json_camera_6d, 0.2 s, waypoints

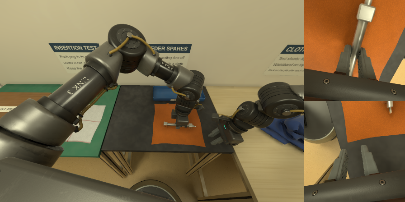R 286 178 530, -26 64 72, 5 -74 67, 26. L 138 128 604, 0 67 74, -8 74 -67, 15. Camera 573, 0 -67 -74
{"right": {"position": [0.286, 0.178, 0.530], "rotation": [-0.963, -0.213, -0.163, 0.050, -0.740, 0.671], "gripper": 0.026}, "left": {"position": [0.138, 0.128, 0.604], "rotation": [0.997, 0.059, -0.051, -0.078, 0.740, -0.668], "gripper": 0.015}}

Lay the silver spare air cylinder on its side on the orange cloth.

{"right": {"position": [0.286, 0.178, 0.530], "rotation": [-0.964, -0.212, -0.163, 0.049, -0.739, 0.671], "gripper": 0.026}, "left": {"position": [0.137, 0.139, 0.616], "rotation": [0.995, 0.074, -0.063, -0.097, 0.739, -0.667], "gripper": 0.008}}
